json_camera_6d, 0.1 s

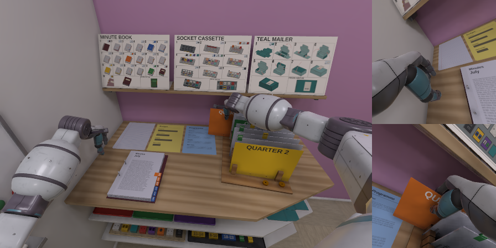R 262 -49 1076, 5 66 75, 20 -75 64, 0, tips 22 50 152, 34 67 154, 8 68 154. L -429 117 860, -1 80 61, 25 59 -77, 52, tips 21 -22 153, 30 -94 154, 6 -94 154. Base. Head -26 34. Camera 734, 0 -83 -56
{"right": {"position": [0.262, -0.049, 1.076], "rotation": [-0.978, -0.119, 0.169, 0.200, -0.745, 0.636], "gripper": 0.000, "thumb": [0.022, 0.050, 0.152], "index": [0.034, 0.067, 0.154], "middle": [0.008, 0.068, 0.154]}, "left": {"position": [-0.429, 0.117, 0.860], "rotation": [0.968, -0.145, 0.206, 0.252, 0.588, -0.769], "gripper": 0.052, "thumb": [0.021, -0.022, 0.153], "index": [0.030, -0.094, 0.154], "middle": [0.006, -0.094, 0.154]}, "base": [0.000, 0.000, 0.000], "head": [-0.452, 0.593]}

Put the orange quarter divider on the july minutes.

{"right": {"position": [0.261, -0.049, 1.076], "rotation": [-0.978, -0.119, 0.169, 0.201, -0.746, 0.635], "gripper": 0.000, "thumb": [0.025, 0.072, 0.143], "index": [0.031, 0.056, 0.150], "middle": [0.008, 0.057, 0.149]}, "left": {"position": [-0.429, 0.117, 0.859], "rotation": [0.968, -0.144, 0.205, 0.250, 0.587, -0.770], "gripper": 0.052, "thumb": [0.021, -0.022, 0.153], "index": [0.030, -0.094, 0.154], "middle": [0.006, -0.094, 0.154]}, "base": [0.000, 0.000, 0.000], "head": [-0.452, 0.593]}
